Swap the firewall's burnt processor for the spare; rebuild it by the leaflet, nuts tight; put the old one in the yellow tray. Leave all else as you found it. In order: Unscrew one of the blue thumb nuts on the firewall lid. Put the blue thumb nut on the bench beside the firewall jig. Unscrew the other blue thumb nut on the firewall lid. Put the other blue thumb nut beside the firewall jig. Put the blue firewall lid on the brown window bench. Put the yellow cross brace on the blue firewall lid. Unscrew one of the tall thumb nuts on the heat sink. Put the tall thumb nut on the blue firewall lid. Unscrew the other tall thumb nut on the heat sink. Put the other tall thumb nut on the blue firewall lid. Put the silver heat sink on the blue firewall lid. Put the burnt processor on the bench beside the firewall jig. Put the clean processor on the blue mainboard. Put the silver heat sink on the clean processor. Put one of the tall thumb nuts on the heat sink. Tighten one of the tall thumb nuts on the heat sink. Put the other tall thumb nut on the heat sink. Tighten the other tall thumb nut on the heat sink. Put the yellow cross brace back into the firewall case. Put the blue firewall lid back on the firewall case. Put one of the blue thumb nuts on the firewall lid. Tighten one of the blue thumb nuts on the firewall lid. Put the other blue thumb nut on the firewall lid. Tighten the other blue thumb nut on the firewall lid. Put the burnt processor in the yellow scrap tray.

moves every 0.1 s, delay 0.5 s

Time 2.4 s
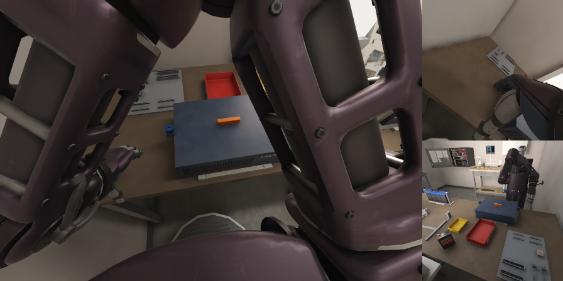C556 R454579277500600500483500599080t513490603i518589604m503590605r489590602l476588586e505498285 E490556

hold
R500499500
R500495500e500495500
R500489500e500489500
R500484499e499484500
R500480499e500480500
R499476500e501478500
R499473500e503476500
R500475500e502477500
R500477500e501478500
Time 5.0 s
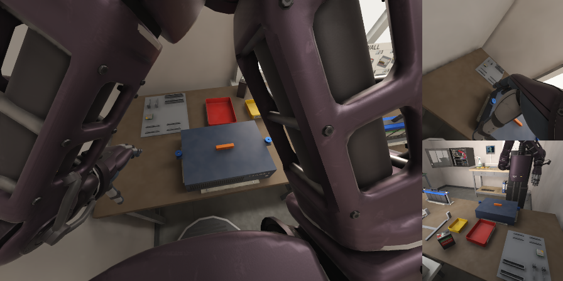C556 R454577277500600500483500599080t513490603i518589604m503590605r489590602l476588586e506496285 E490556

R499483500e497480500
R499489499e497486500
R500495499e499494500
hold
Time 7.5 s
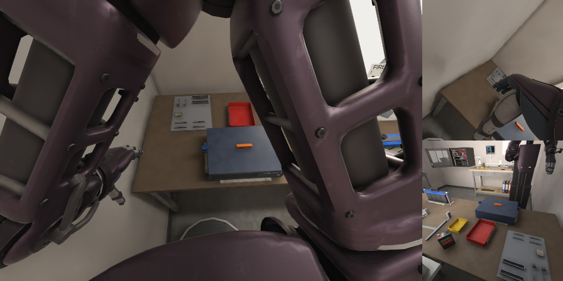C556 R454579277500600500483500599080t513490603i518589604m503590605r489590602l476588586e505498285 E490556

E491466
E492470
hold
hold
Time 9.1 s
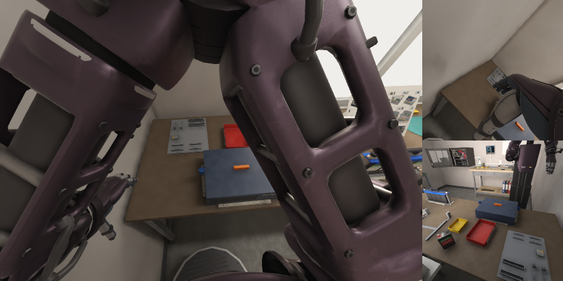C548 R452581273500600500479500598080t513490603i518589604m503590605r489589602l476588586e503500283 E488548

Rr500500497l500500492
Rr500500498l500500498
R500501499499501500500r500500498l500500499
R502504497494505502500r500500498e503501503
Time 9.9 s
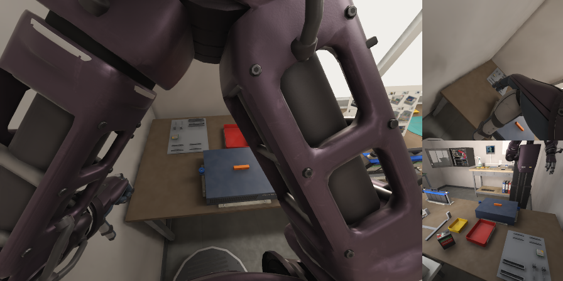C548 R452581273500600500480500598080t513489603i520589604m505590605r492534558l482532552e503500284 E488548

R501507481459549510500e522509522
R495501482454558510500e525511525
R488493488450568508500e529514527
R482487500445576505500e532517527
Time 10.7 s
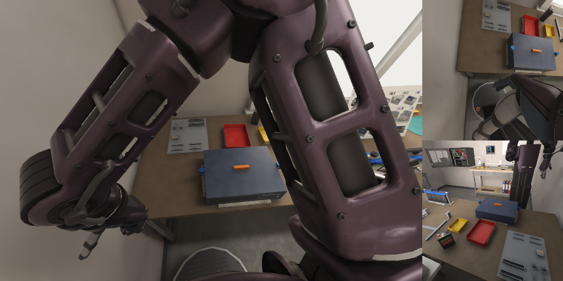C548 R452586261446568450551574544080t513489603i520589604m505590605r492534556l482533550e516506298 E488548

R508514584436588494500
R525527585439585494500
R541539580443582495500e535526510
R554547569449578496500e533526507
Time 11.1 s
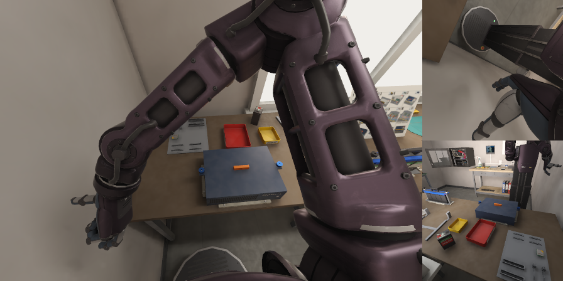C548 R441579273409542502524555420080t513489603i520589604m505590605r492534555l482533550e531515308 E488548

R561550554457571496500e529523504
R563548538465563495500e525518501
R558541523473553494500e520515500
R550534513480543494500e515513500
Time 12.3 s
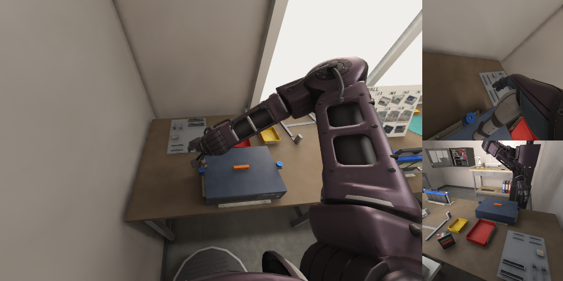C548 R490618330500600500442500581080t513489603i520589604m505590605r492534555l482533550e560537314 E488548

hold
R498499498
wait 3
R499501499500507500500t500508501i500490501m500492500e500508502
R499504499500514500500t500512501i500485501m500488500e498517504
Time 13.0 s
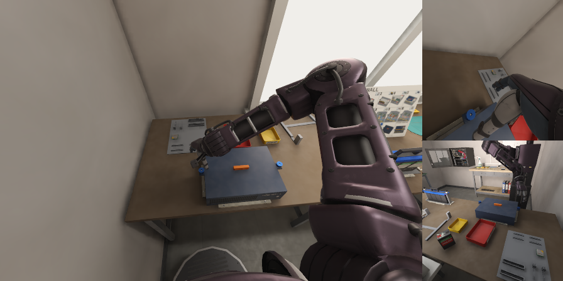C548 R490618330500600500442500582080t513489603i520589604m505590605r492534555l482533550e560537314 E488548

R500507499500523500500t500514501i500487500m500488500
R500509499500529500500t500512500i500490500m500488500
R500510499500534500500t500505500i500495500m500495500e471508507
R500510499500536499500t500505500i500497500m500495500e462496506
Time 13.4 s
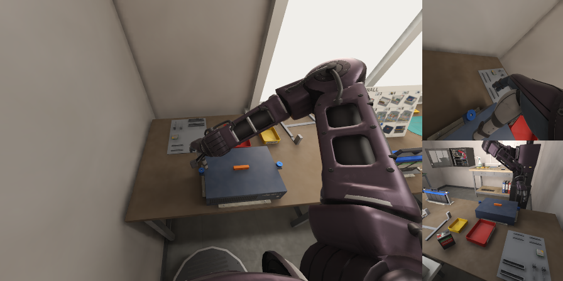C548 R490618330500600500445500584080t513492604i520586605m505587605r492534555l482533550e560539314 E488548

R500510499500537499500t500505500i500498500m500498500e454489503
R500511499500537500500t501517498i500492500m500492499r500500498l500500498e453488500
R500512500500537500500t500505500i500497500m500496500r500500499l501500500e456493498
R500512500500537499500t500496500i500502500m500501500r500500501e461497497
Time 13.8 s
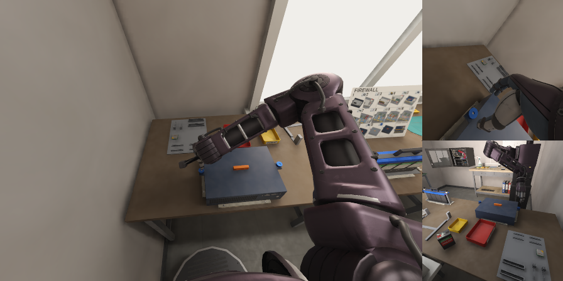C548 R490622330499600499482500598052t513507605i520570605m505573605r492534555l482533550e553545317 E488548

R500513500500535499500r500500501l500500501e462499495
R500514499501531500500m500502500e473508497
R500517499501524500500e484515499
R501518499500515500500
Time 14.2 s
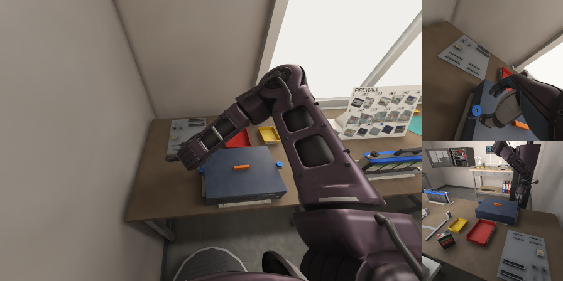C548 R491627330499600499535501594035t513518604i520565605m505567605r492534554l482533549e535541318 E488548

R500511499500507500500
R500504499
hold
hold
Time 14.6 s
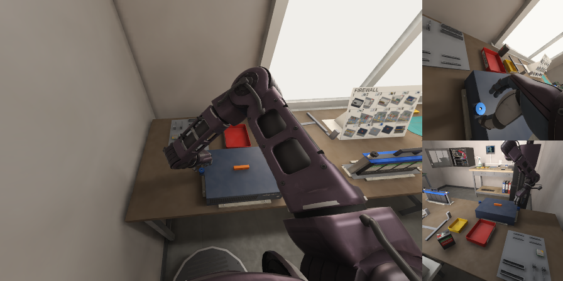C548 R491633331500600500572500569047t513510604i520569605m505570605r492534555l482533550e524544317 E488548

R499501499t500506500i500495500m500495500
R499503499
R499506498500505500500i500495500m500495500e491502498
R500509498500511500500t500504500i500495500m500495500e487503497
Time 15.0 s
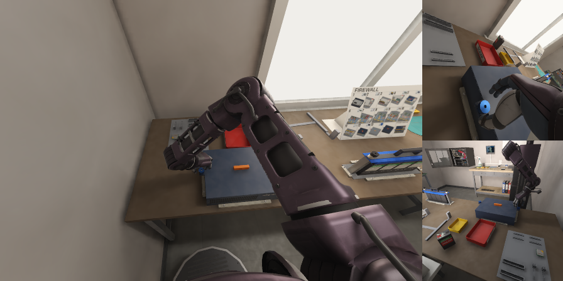C548 R491636331500600500577500564047t513510604i520569605m505570605r492534555l482533550e522547317 E488548

R499509499500514500500t500504500i500495500m500495500e488505497
R499507499500515500500i500495500m500495500e494510499
R499504499500515500500t500504500i500495500m500495500e498510500
R500501499500514500500t500504500i500495500m500495500e499507500
R500500499500508500500t500504500i500494500m500495500
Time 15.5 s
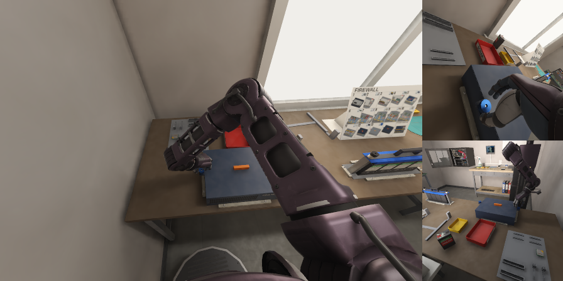C548 R491638330499600500580501560036t513515604i520564605m505564605r492534555l482533550e519548316 E488548

Rt499504500i500499500m500495500
Rt499504500m500497500
Rt500508498i499494498m500497498
Rt501514496i499489497m500493497r500500497l501500498
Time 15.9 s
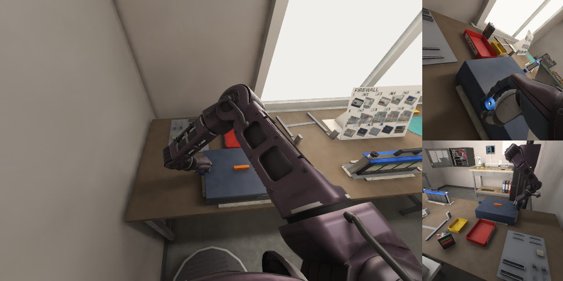C548 R491641330499600500591501542025t513520604i520557606m505558605r492534555l482533550e518552316 E488548

R499500499500496500500i499490497
R499499499500478500500t502515495i499490497m500493497l501500498
R499499499500458500500r500500498l500500498
R499500499500448500500t502516495i498489497m500492497r500500498e518489504
R499500499500447500500t502518494r500500498l500500498e537502508
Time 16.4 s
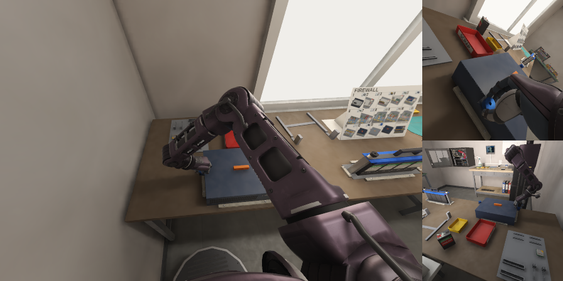C548 R491641330499600500593501538019t513523605i520555605m505555605r492534555l482533550e518552316 E488548

R499499499500446500500t502520493i498487496m499490496r500500498e552510509
R499499499500446501500t502521492i498486495r500500498l500501498e549508505
R499499499500446501500r500500498e551507501
R498499498500447500500r500501498l500501498e559513498
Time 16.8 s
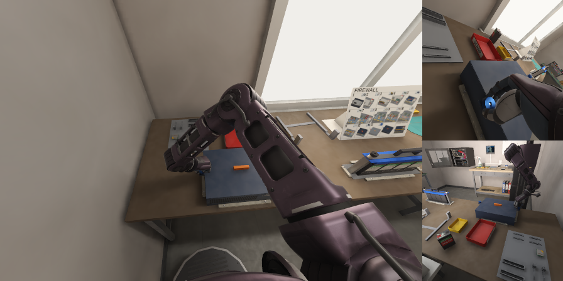C548 R491641330500600499570501571018t513524604i520555605m505554605r492534552l482533547e522548316 E488548

R499499498500446500500
R500500499500446501500
R499500499500446500500e534502493
R499499498500449500500r499501499l500501499e529509493
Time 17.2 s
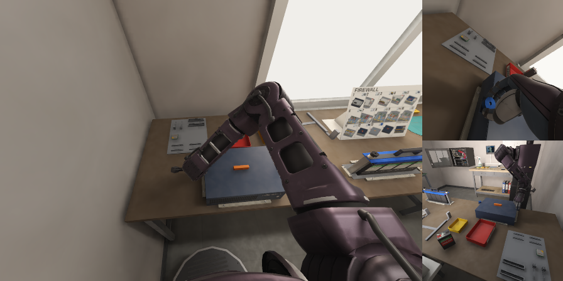C548 R491641330500600499499501600017t513524604i520555605m504553605r492533549l482534545e542551318 E488548

R499499499500468501500
hold
R499499499500498500500
hold
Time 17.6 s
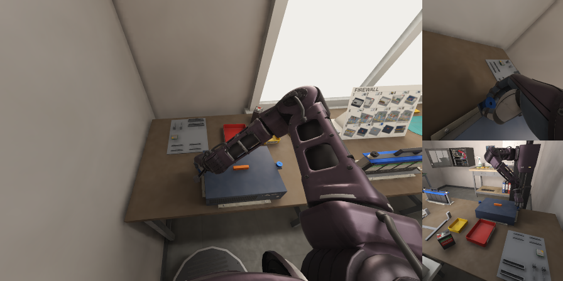C548 R491641330501600499429501570016t513525604i520554605m504553605r492534548l482534543e559552316 E488548

hold
Rt501516495i498490497m501492497r500501500
Rt500505499i499497499m500497499
R499499498500501500500t500499500i500501500m500501500r500499500
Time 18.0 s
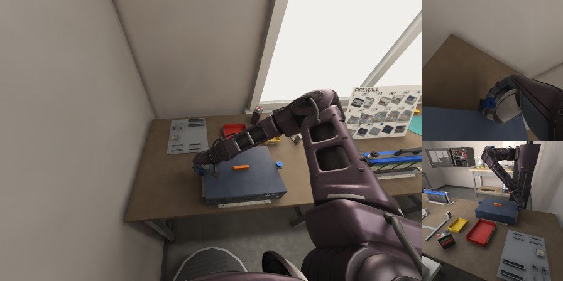C548 R491641330500600500408501539017t513524604i520554605m504553605r491535547l482535543e562553315 E488548

R499500498500505500500t500497500i500503500m499503500r500499500
R499500498500523499500t500496500i500504500m500504500
R499500499500543499500
R500499500501554500500m500502500e502540495
R500499500501556500500m501502500r500499503l500499501
R498499499501553500500l500498504e470520505
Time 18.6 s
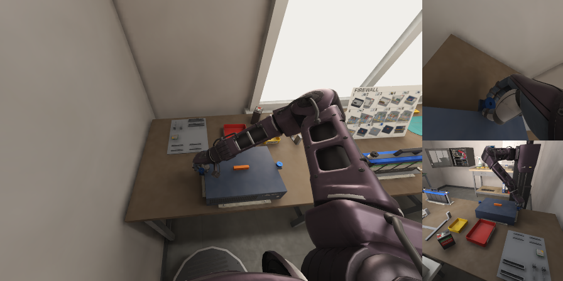C548 R491641330500600500408500540020t513522604i521556605m504555605r491535547l482535542e563554315 E488548

R497500498500550500500r500499506l500499503e455495512
R497500498500551499500l501499505e431461517
R500500500501554498500e420447512
R501498502502556498500r500500502l501499503e426458501
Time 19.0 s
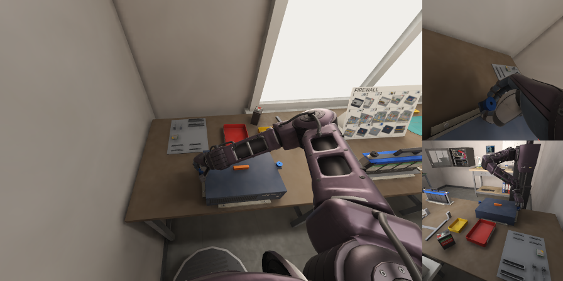C548 R491641331500600499448501585027t513519604i520559605m504558605r491535547l482535542e563569314 E488548

R501497501501557499500
R501498500500556499500l500500501
R500499500500556499500r500501501
R498499500500540499500
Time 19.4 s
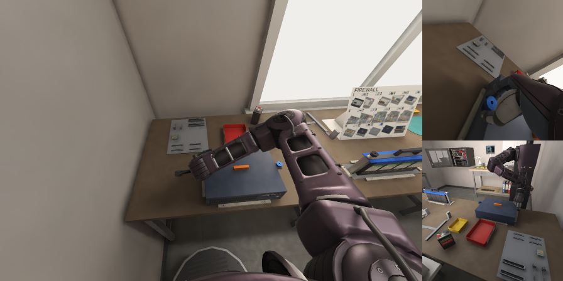C548 R490642330499600498519502598028t513519604i520559605m505560605r491533553l482533548e538559319 E488548

R498499499500517500500e487496496
R500499498500504500500
hold
Rt500502500i499497500m501498500
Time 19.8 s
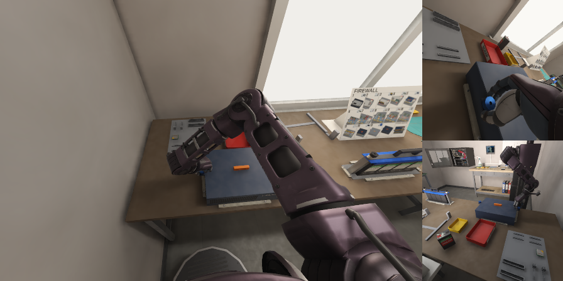C548 R491642330499600499585501553028t513519604i520559605m505560605r492533555l482533550e519553316 E488548

Rt500504500i499495500m501495500
Rt500504500i500495500
R500500499500499500500t500504500i500499500m500495500
Rt500501500m499500500
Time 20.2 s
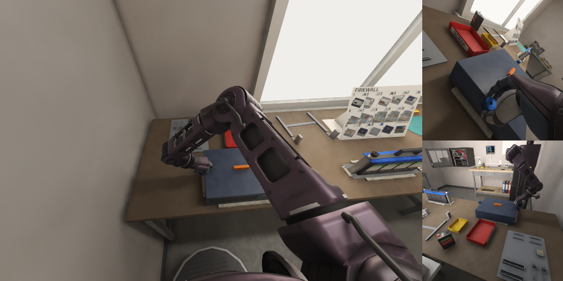C548 R491640330499600500596501529028t513519604i520559605m505560605r492534556l482533550e516551315 E488548

Rt500504499i499496499m500498499
R499499499500499499500t500510497i499493498m500496498r500500498l500500498
R500499499500483499500t501514496i499491498m500493497l501500498
R500500499500462500500r500500498l501500498e511491503
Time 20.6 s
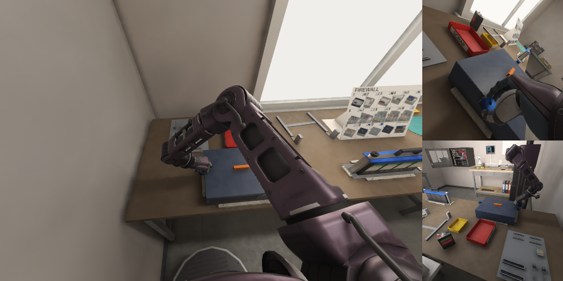C548 R491641330499600500596501529021t513522604i520556606m506556605r492534556l482533550e516551315 E488548

R500499499500448501500i499491498r500500498l501500498
R500499499500445501500t501514496r500500498e526493506
R499500499500444500500r500500498l500500498e545507509
R499499499500445500500r500500498l500500498e555516508
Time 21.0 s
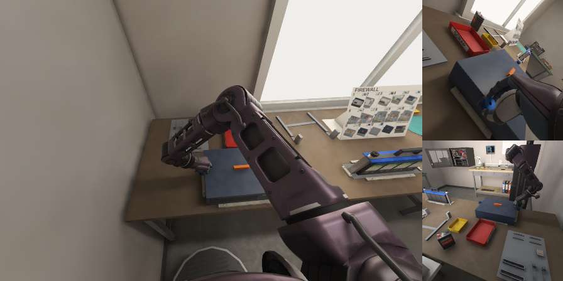C548 R491641330500600499595500533019t513523604i520555605m505555605r492534554l482533549e516550315 E488548

R499499499500445501500e556511504
R499500499500445501500t501513496i499491497r500500498l500500498e560512500
R499500498500444501500
R499500498500444500500m500494498r500501498l500501499
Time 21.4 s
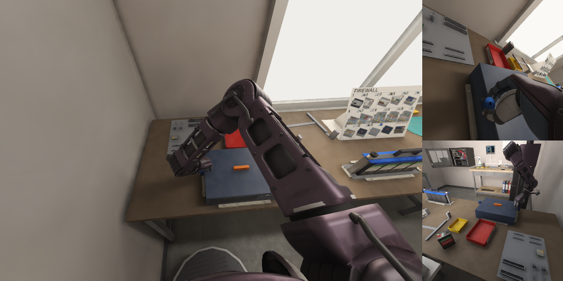C548 R491641330500600499548501588018t513524604i520555606m505554605r492534552l483533547e528549318 E488548

R499500498500444500500e541505492
R499500498500444500500e537512491
R500499499500460502500
R499499499500482502500r500501499l500501499
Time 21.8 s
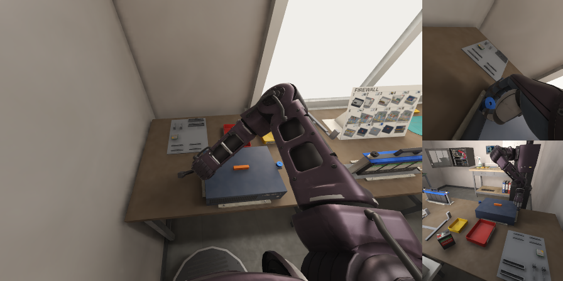C548 R491641330500600499470501596018t513524604i520555606m505554605r492534550l482533544e551553318 E488548

hold
hold
Rt502512497m500495498
R499500498499505499500t501505499i499496499m500497499
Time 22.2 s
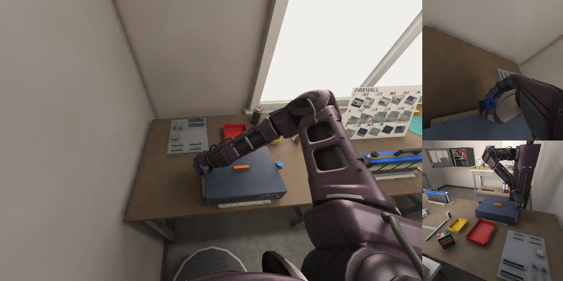C549 R491641330501600500411501546018t512524604i520555605m505555605r492535548l482534544e562553315 E488548

R498500498499523499500t500499500i500501500m500501500
R499500498500544500500t500498500i500503500m500503500
R500499499500555500500t501498500i500504500m500504500e501540496
R500499500500558500500t501498500i500503500
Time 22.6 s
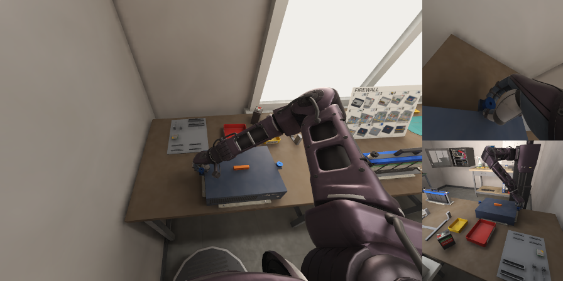C549 R491641330500600500408500538018t512524604i520555605m505554605r492536548l482535543e562552315 E488548

R499500500500558500500t501499500e467519506
R498501499500557500500e446491513
R498500499500557499500i500501500r500499501l500500501e424461515
R500499501501558498500t500499500r500498502e418451508
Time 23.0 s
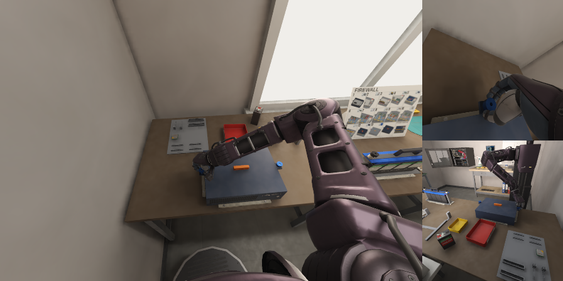C548 R491641330500600499431501572023t511521604i520557605m506558605r492536547l482535543e565564314 E488548

R501498501502558498500r500499502e430465499
R501497500502558498500l500500501
R501497500501558499500r500500503l500500502
R500498499500554500500m500501500r500500503l501498504
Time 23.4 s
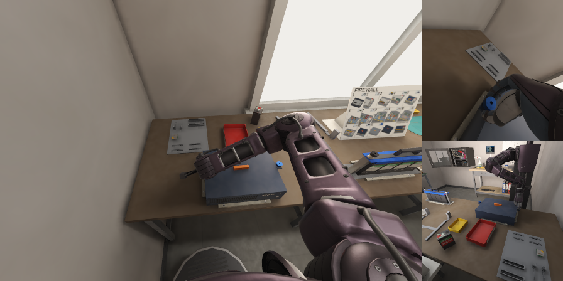C548 R490641330499600498504502600026t512520604i520559605m505559605r492535548l482535543e544562318 E488548

R499499499500534500500r500500503l500499503e479496494
R499499499500514499500r500500503
Rl500500501
Rr500500502l501499503
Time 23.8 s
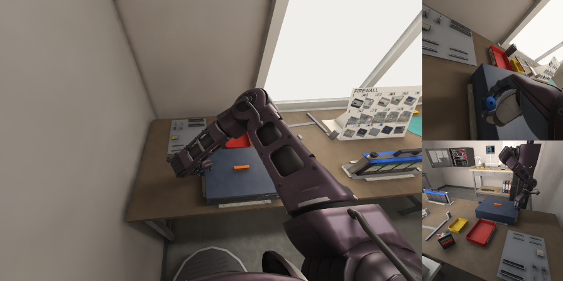C548 R491642331500600500576500565027t512520604i520560605m505559605r492534550l482535544e522553317 E488548

hold
Rl500500501
hold
R500500499
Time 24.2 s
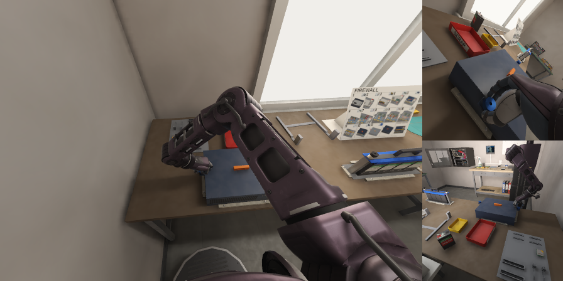C548 R491641330500600500596500529028t512519604i520560605m506560605r492534554l482534548e516552315 E488548

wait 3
Rt500504500i500495500m500496500
hold
Ri500495500m500496500
R500500499500499500500t500498500i500495500m500495500
